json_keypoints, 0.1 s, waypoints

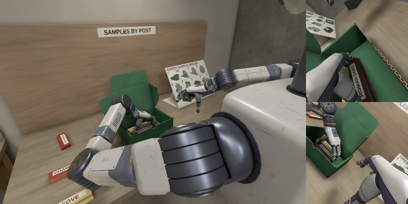R 525 -32 149, 22 18 -96, 77 57 28, 96, tips 15 -12 123, 23 106 124, 6 107 125, -10 40 66, -21 39 60. L 577 195 15, 0 0 -100, -32 95 -1, 96, tips 15 24 117, 21 -117 118, 5 -117 120, -12 -110 120, -28 -106 101. Base. Camera -99 332 508, 87 -25 -43, -29 -96 -5
{"right": {"points": [498.2, -53.4, 263.6, 480.2, -65.1, 132.1, 569.4, 1.3, 165.1], "thumb": [14.9, -12.2, 122.9], "index": [23.4, 106.0, 124.2], "middle": [6.4, 106.7, 125.3], "ring": [-9.8, 39.7, 66.2], "little": [-21.3, 38.6, 59.6]}, "left": {"points": [576.1, 195.6, 134.6, 557.8, 249.9, 14.2, 595.4, 140.1, 14.9], "thumb": [15.0, 23.8, 117.2], "index": [21.5, -116.9, 117.9], "middle": [5.0, -116.5, 120.3], "ring": [-12.0, -109.9, 119.5], "little": [-27.7, -105.7, 101.3]}, "base": [0.0, 0.0, 0.000]}

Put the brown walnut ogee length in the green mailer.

{"right": {"points": [497.8, -53.3, 263.5, 479.8, -65.0, 131.9, 569.0, 1.4, 165.0], "thumb": [15.0, -11.6, 123.1], "index": [23.3, 106.7, 123.5], "middle": [5.8, 107.2, 125.6], "ring": [-9.7, 39.9, 66.0], "little": [-21.1, 38.6, 59.4]}, "left": {"points": [580.0, 197.1, 134.3, 561.9, 251.9, 14.2, 599.5, 142.2, 14.5], "thumb": [14.1, 3.5, 122.9], "index": [20.4, -98.8, 123.7], "middle": [4.6, -105.1, 122.9], "ring": [-12.1, -109.8, 119.6], "little": [-28.3, -107.2, 99.6]}, "base": [0.1, -0.5, 0.000]}
